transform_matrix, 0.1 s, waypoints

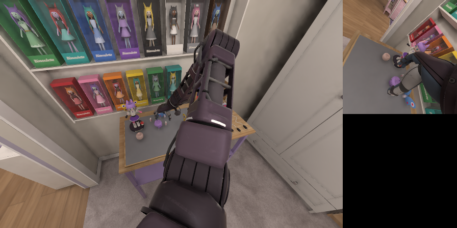R 308 -506 1009, 4 -6 -100, 98 21 3, 65, tips 12 0 105, 20 78 105, 6 78 105, -8 34 55, -18 33 50. Base. Head -68 43. Camera 81 -80 1498, 27 -67 -69, -93 -38 0
matrix: -0.204 0.978 0.038 0.308 0.977 0.206 -0.055 -0.506 -0.062 0.026 -0.998 1.009; gripper: 0.065; thumb: 0.012 0.000 0.105; index: 0.020 0.078 0.105; middle: 0.006 0.078 0.105; ring: -0.008 0.034 0.055; little: -0.018 0.033 0.050
base: 0.000 0.000 0.000
head: -1.184 0.756

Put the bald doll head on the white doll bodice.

matrix: 0.118 0.993 0.006 0.397 0.993 -0.118 0.000 -0.482 0.001 0.006 -1.000 0.951; gripper: 0.066; thumb: 0.013 0.000 0.104; middle: 0.005 0.078 0.105; ring: -0.008 0.034 0.054; little: -0.018 0.033 0.049
head: -1.179 0.756
